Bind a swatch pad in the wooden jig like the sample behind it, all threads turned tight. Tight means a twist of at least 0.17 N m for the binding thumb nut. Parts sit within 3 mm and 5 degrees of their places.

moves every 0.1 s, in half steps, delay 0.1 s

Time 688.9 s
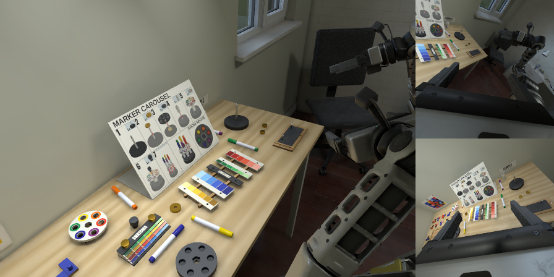C533 R596581468417546532550534580110e680615466 L575575376513537592594465501110e529612303

hold
B505500497
B516500488
B531499476
B545499465
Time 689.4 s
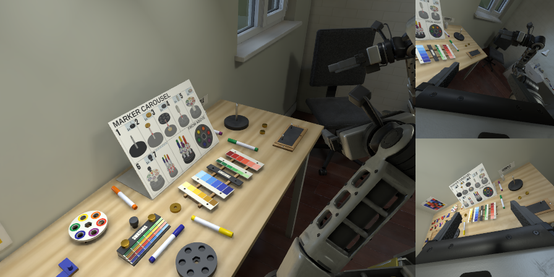C533 R596580470418545534552534579110e679615466 L573575379515537592594465499110e526612306

R498502504 B554498459
B557498457
L500500502 B554498459
B546498464
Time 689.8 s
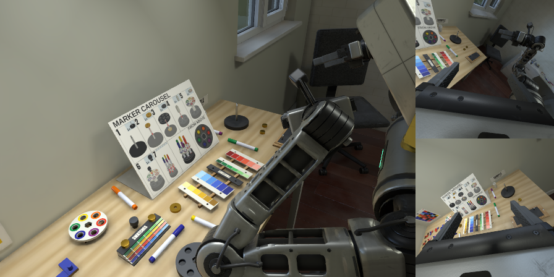C533 R591581486423546544561534572110e674615470 L556576398526537589593465488110e503612329

B534499473
B520500485
R502498496
hold
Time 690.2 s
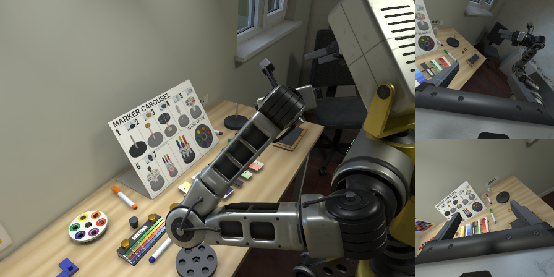C533 R588581495426546549566534567110e670615474 L548576410532537587592465481110e488612348

hold
hold
hold
hold
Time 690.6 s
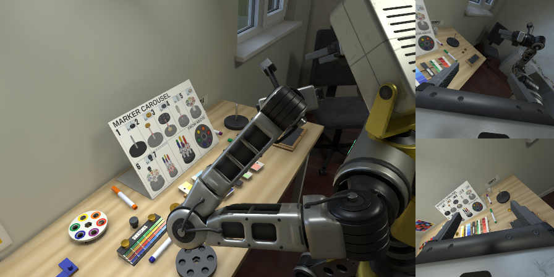C533 R589581494426546549565534568110e670615474 L549576409532537587592465481110e489612348

hold
Re492506505
Re479512512
Re475514514
Re475512512
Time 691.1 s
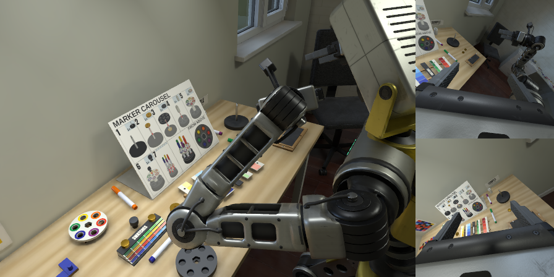C533 R589581494426546549565534568110e668616475 L549575409532537587592465481110e488612348

Re473514512
Re469514514
Re467514515
Re465514515
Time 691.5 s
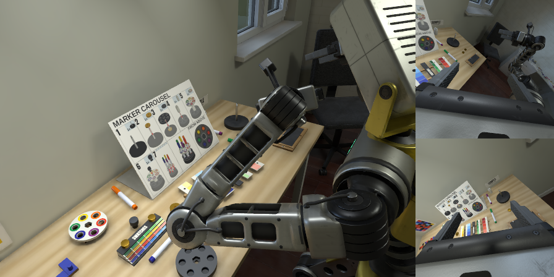C533 R589581494426545549565534568110e662619478 L549576409532537587592465481110e488612348

R500500500500500500463e461514515
R484512497500500498500e467508511 L483508491494496498500
R463526493498500494500e483504507 L460518481486492497500
R443542486497498490500e502492502 L439528469477488494500
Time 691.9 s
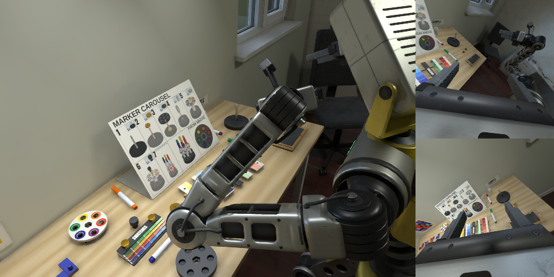C533 R588582494426546549566534568074e654622481 L548576408531538587592464483110e488612346

R428552481499498488500e514478503 L425536462473484492500
R424556482499498488500 L423536460471482494500
R426552482497498488500 L427534461474482496500
R435548483497496488500e505436516 L433530465478482496500
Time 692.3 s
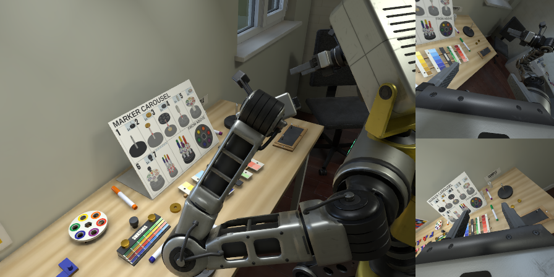C533 R573592490430553548568529568073e656617482 L533583401524552582591458500110e487614333

R443544486497498490500e481462519 L439528469480482498500e499494428
R445542488497498492500e450496522 L444526472482484497500e503484432
R443544484497498490500 L442526470482482497500e505488433
R432552479497498488500 L429532465478478498500e510480423
